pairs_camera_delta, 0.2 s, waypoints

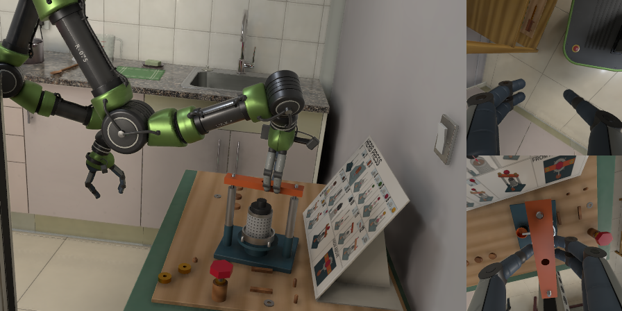R 94 63 1194, -12 94 32, -23 29 -93, 26, tips 0 -22 145, 12 20 146, -12 21 146. L -418 120 1732, 15 89 42, -94 26 -22, 59, tips 0 39 145, 12 -37 146, -12 -37 146. Base. Camera 1500, 9 -93 -35

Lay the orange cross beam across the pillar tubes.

R: position x=+0 y=+6 z=+2 rotation rx=+0.0 ry=+0.0 rz=+0.0 grip=-15 thumb thumb_x=+0 thumb_y=+19 thumb_z=-6 index index_x=+0 index_y=-17 index_z=-6 middle middle_x=+0 middle_y=-17 middle_z=-7 | L: position x=+0 y=+0 z=+0 rotation rx=-0.1 ry=+0.0 rz=+0.0 grip=+1 thumb thumb_x=+0 thumb_y=+0 thumb_z=+0 index index_x=+0 index_y=+0 index_z=+0 middle middle_x=+0 middle_y=+0 middle_z=+0 | base forward=+0 left=+0 turn_left=+0.0
